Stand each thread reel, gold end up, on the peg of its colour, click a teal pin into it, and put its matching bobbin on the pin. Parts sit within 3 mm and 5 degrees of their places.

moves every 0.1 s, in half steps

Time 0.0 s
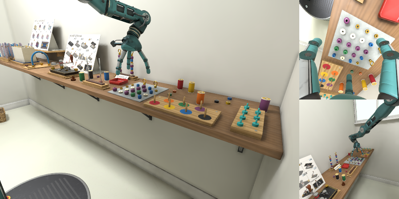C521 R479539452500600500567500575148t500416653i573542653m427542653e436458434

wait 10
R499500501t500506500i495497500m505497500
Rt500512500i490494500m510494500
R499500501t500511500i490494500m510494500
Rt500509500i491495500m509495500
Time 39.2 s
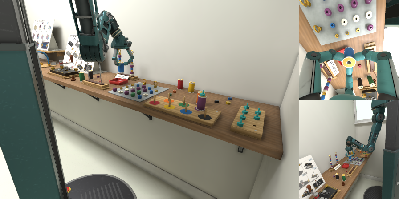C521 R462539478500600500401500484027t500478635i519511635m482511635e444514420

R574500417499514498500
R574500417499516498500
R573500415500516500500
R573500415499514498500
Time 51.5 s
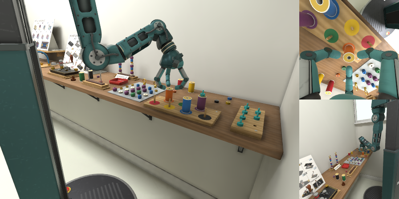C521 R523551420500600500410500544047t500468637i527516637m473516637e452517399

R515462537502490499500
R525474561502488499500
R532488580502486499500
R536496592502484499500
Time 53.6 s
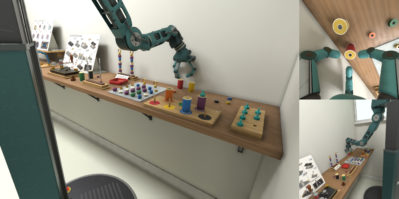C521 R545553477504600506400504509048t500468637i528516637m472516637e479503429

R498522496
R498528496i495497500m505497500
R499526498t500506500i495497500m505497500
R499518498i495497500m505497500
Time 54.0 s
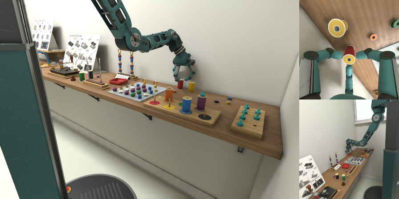C521 R545558476504600505400504509037t500473637i523513637m477513637e478503428

R500512500i495497500m505497500
R500506500499500498500t500503500i495497500m505497500
Rt500498499i499500499m501499499
Rt500502497i495497496m506497496
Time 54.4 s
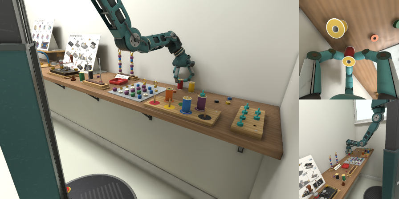C521 R545559476505600505400504509029t500476637i519511637m481511638e478503428

R502500499t500506495i490494492m511494492
R502486499t500510495i487492491m514492491
R499466498500502500500
R494448492500508500500t500508496m512493492
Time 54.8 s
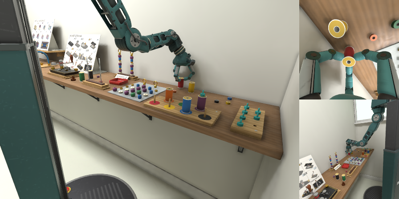C521 R545556476505600505401504509027t500477635i519511636m482510636e478503428

R488438481501512502500
R475436461499516503500
R463442438498518501500
R452458421498520501500
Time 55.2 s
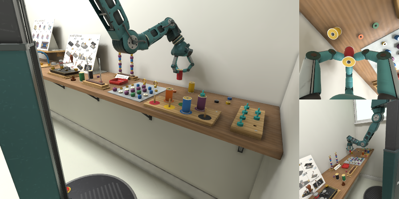C521 R541544470505600505402504519027t500478635i519511636m482510636e475506425

R448474412499520503500
R446486409497520504500
R445494407497520504500
R445500407499520503500
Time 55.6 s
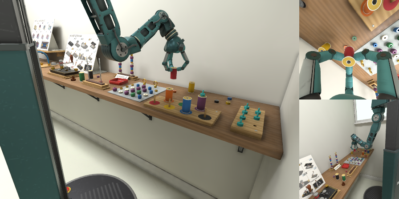C521 R529539450505600504406503534027t500478635i519511636m482510636e466512414

R447502406498520501500
R445502407496520502500
R445502407497520504500
R446502409497520504500
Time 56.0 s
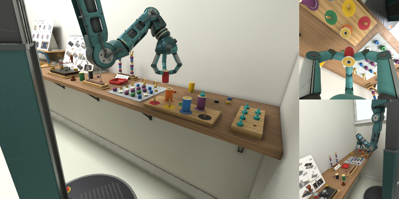C521 R517539430505600503412503548027t500478635i519511636m482510636e455517403

R449502414498520501500i487491491
R459508429498516501500i487491491m512492492
R467516445498514501500i487491491m512492492
R482524469i487491491m512492492
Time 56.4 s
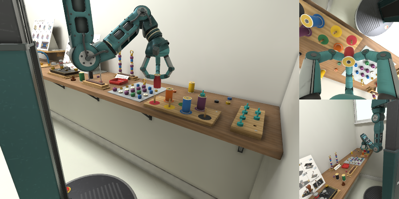C521 R508541414504600502419502558027t500478635i518511636m482510636e443518394

R494526488498504501500i487491491m512492492
R499518498i488491491m512492492
Ri488491491m512492492
R500502500t500507496i488491491m512492492
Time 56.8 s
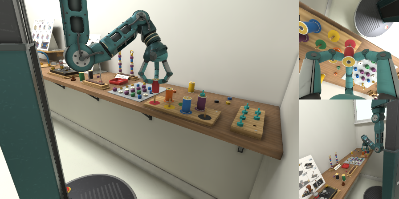C521 R507544413504600501420502560027t500478635i519511636m482510636e440517393

Ri488491491m512492492
Ri488491491m512492492
Ri488491491m512492492
Ri488491491m512492492
R498506501i488491491m512492492
R497514499t500507497i488491491m512492492
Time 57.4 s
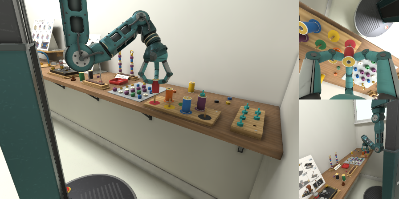C521 R507545413504600501420502560027t500478635i518511636m482510636e440517392

R496518497i488491491m512492492
R499520498i488490491m512492492
R500522500i488490491m512492492
R500526500i488490491m512492492
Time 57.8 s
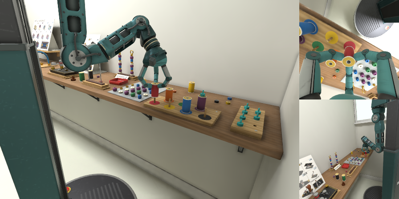C521 R507549412504600501420502560027t500477635i518511636m482510636e438517391

R500526500i488490490m512492492
R500524500i488490490m511492492
R500522500i488490490m511492492
R500520500i488490490m511492492
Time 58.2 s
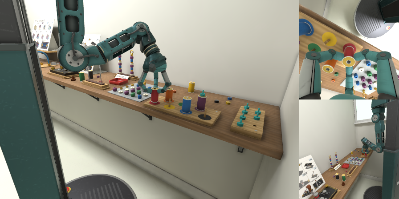C521 R507555412504600501420502560027t500477635i518511636m482510636e436517390

R500512500i488490490m511492492
Ri488490490m511492492
Ri488490491m511492493
Ri488490491m511492493
Rt500506497i491492493m509494494
R500500500t500502499i497497498m503498498
Rt500499500i501500500m499500500
R500498500t500498500
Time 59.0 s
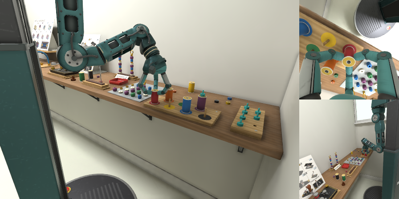C521 R507556412504600501420502560029t500476635i519511636m481511636e436517390

Rt500498500i502501500m499501500
R500496500t500498500i502501500m498501500
R500490500t500495500i505503500m494503500
R500480500500494500500t500493501i508504501m492505501
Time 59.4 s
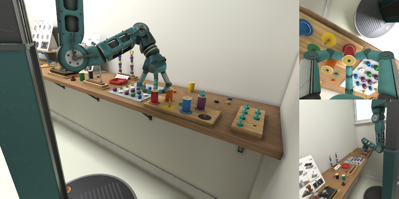C521 R507554412504600501420502560037t500472635i523513636m478513636e436517390

R500468500500488500500
R499448503500486500500
R498430505500486500500t500498501
R497414515498482501500t500499501
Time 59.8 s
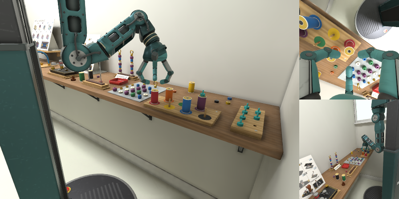C521 R506542413504600502414503551048t500467637i528516637m472516637e439517391

R492408524498478501500
R487416540498472501500
R482432557498466501500
R479456565498462501500
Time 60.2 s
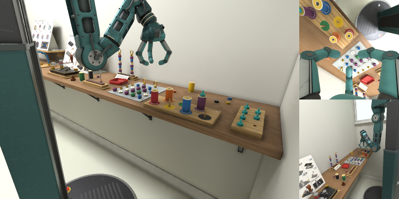C521 R503525423504600501405504530049t500467637i528516637m472516637e449517398

R479476567498462501500
R475490569499462503500
R473498570499462503500
R471500571500462500500
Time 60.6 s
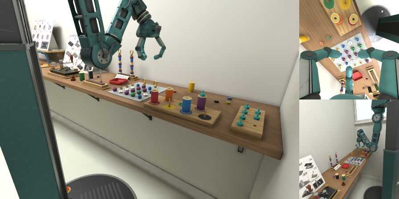C521 R498524437503600500400503502049t500467637i528516637m472516637e452517404

R471500574500464500500
R467500576501464502500
R464500579501462502500
R458500580501462502500
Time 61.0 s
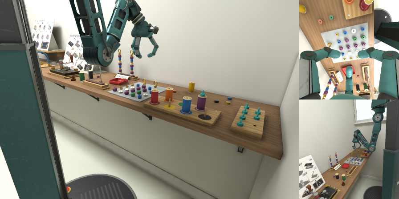C521 R491524454503600500403503475049t500467637i528516637m472516637e452516409

R455500582500464500500
R448500583500464500500
R442500584501462502500
R434500581501464502500
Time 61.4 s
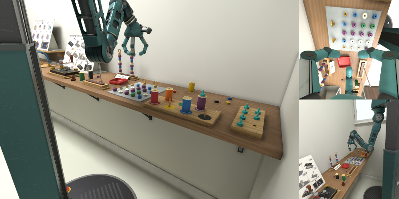C521 R481524470503600500412503453049t500467637i528516637m472516637e451514417

R428500578501466502500
R420500573501468502500
R418500567501468502500
R412500561501470502500
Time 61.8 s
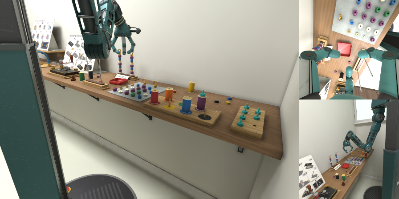C521 R462524487502600500428502430049t500467637i528516637m472516637e446512426

R409500554499474503500
R405500547501476502500
R401500540501478502500
R398500534501480502500
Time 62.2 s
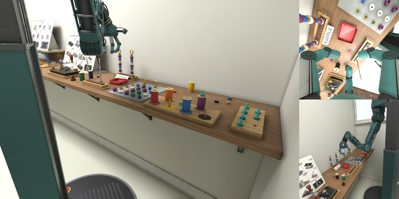C521 R441524497502600500441501419049t500467637i528516637m472516637e439509432

R398500530501484502500
R397500526501486502500
R397500522501488502500
R395502518501492502500
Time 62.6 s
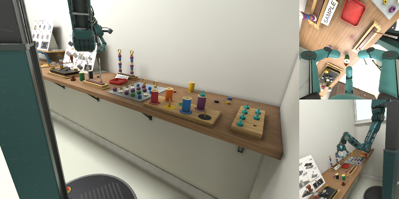C521 R421524502502600500449501414049t500467637i528516637m472516637e430505436

R396504516
R399520514499502503500
R410542513499506503500
R430568509501516502500
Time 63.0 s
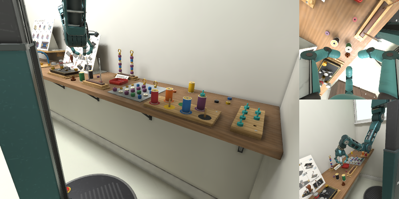C521 R398530505501600499448500415049t500467637i528516637m472516637e420501439

R452586507501526502500
R474588502501532502500
R489576501503534501500
R496556500502532499500
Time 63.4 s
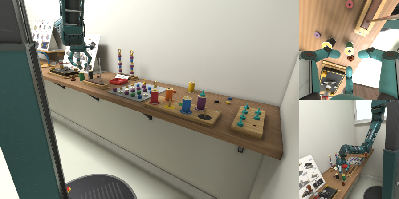C521 R393548506501600500429500429049t500467637i528516637m472516637e416500438

R498536501500528500500
R500524500501524502500
R502518499501520502500
R502508499500512500500
